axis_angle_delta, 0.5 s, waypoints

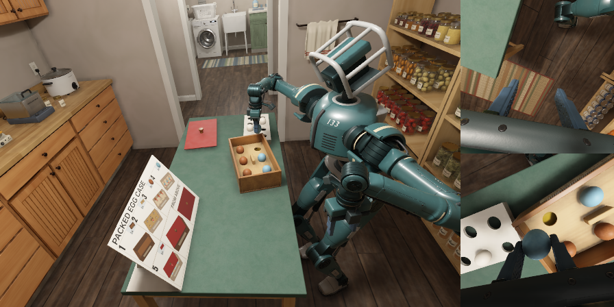R 285 -326 155, 0 -1 -100, 47 88 -1, 41. L 290 380 179, 0 0 -100, -99 15 0, 60. Base. Camera 685 765 839, -17 -79 -58, -95 29 -10

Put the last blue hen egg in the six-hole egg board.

right position: 1.7 3.4 -0.9; rotation: 0.06 -0.12 0.99 4.0; gripper: 4.0
left position: 0.0 0.0 0.0
base: 0.0 0.0 0.0
